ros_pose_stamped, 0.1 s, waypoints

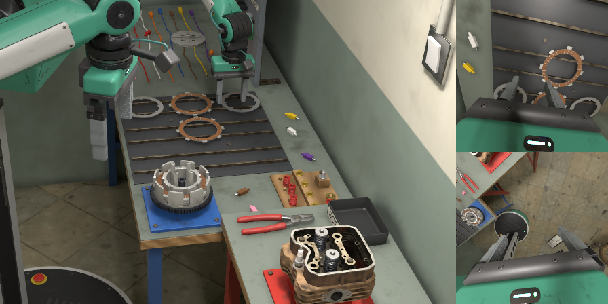R 394 -423 503, 0 0 -100, 0 -100 0, 110. L 432 425 93, 0 -1 -100, -91 -41 0, 56. Base. Camera 728 -1354 1138, -14 82 -56, 98 20 5
right_pose: {position: {x: 0.3940, y: -0.4229, z: 0.5025}, orientation: {x: -1.000, y: 0.000, z: 0.001, w: 0.001}}
right_gripper: {position: 0.1100}
left_pose: {position: {x: 0.4317, y: 0.4248, z: 0.0934}, orientation: {x: 0.838, y: -0.545, z: 0.004, w: 0.002}}
left_gripper: {position: 0.0556}
base: {forward: 0.0000, left: 0.0000, turn_left: 0.000}

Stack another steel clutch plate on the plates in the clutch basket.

right_pose: {position: {x: 0.3939, y: -0.4235, z: 0.5024}, orientation: {x: -1.000, y: 0.000, z: 0.001, w: 0.000}}
left_pose: {position: {x: 0.4379, y: 0.4791, z: 0.0830}, orientation: {x: 0.841, y: -0.541, z: 0.005, w: 0.002}}
base: {forward: 0.0002, left: -0.0008, turn_left: 0.000}
